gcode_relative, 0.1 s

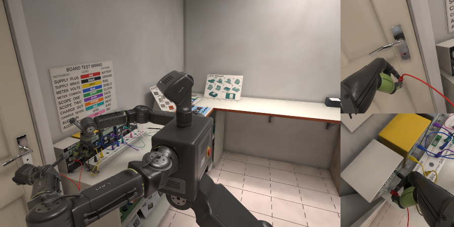R 623 44 83, 31 57 -76, 24 -82 -52, 2, tips 17 34 124, 16 57 125, 7 45 62, -10 43 56, -22 42 51. L 574 306 138, 51 -29 -81, -86 -14 -49, 1, tips 15 -34 125, 16 -55 126, 6 -45 63, -10 -43 56, -22 -42 51. Base. Camera -261 756 665, 39 -86 -32, -91 -41 -2

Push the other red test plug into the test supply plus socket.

T1 G91 G1 X1.3 Y-0.8 Z-0.1 A0.0 B0.0 C0.0 S0.0
T2 G91 G1 X0.0 Y0.0 Z0.0 A0.0 B0.0 C0.0 S0.0
